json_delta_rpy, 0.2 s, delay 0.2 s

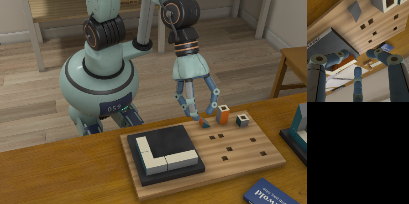R 510 11 114, 50 -9 -86, 85 24 47, 43, tips 0 -30 147, 25 14 146, -25 15 146. Base. Camera 979 -424 658, -65 42 -63, 53 85 1

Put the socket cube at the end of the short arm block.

{"arm": {"position": {"x": 3.1, "y": 36.6, "z": -2.3}, "rotation": {"roll": -6.8, "pitch": 6.2, "yaw": 19.5}}}
